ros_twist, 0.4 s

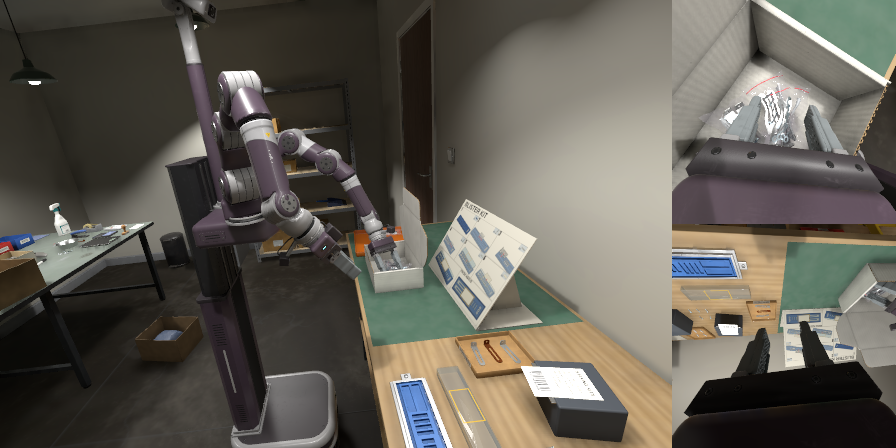R 350 -441 275, 60 16 -79, -25 97 0, 44. L 518 -37 43, 24 -56 -79, -92 -39 -1, 62. Base. Camera 332 -1122 618, 0 95 -32, 99 -3 -11

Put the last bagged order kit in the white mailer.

right_twist: {linear: {x: 0.000, y: 0.000, z: 0.000}, angular: {x: 0.00, y: 0.00, z: 0.00}}
right_gripper: {position: 0.044}
left_twist: {linear: {x: -0.007, y: 0.022, z: 0.135}, angular: {x: 0.00, y: 0.00, z: 0.00}}
left_gripper: {position: 0.074}
cmd_vel: {linear: {x: 0.000, y: 0.000}, angular: {z: 0.000}}
